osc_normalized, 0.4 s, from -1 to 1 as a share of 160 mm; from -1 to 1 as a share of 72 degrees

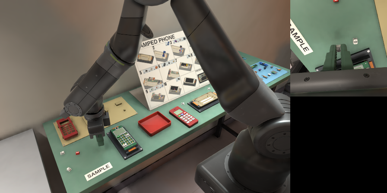R 433 330 45, 0 0 -100, 95 -31 0, 8. Base. Camera -87 442 594, 70 -41 -58, -53 -85 -4

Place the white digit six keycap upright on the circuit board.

[-0.044, -0.134, 0.079, -0.001, -0.002, -0.610, 0.85, 0.000, 0.000, 0.000]
